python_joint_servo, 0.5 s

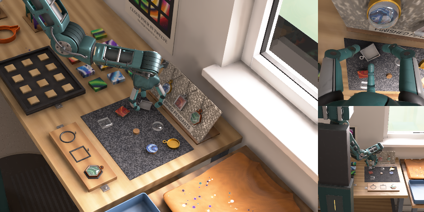R joints 38 23 68 38 -103 69, 447 -198 26, 6 -3 -100, -22 -97 1, 63, tips 0 -39 152, 34 20 152, -34 20 152. Torso joints 759. Base. Camera -185 -1383 1300, 36 62 -69, 90 -44 7
arm.servo_j([0.658, 0.393, 1.191, 0.661, -1.802, 1.197])
arm.gripper.move(0.063)
arm.move_thumb(0.000, -0.039, 0.152)
arm.move_index(0.034, 0.020, 0.152)
arm.move_middle(-0.034, 0.020, 0.152)
torso.move(0.759)
base.move(0.000, 0.000, 0.000)

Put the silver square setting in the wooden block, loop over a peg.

arm.servo_j([0.649, 0.456, 1.040, 0.643, -1.778, 1.189])
arm.move_index(0.035, 0.020, 0.152)
arm.move_middle(-0.035, 0.020, 0.152)
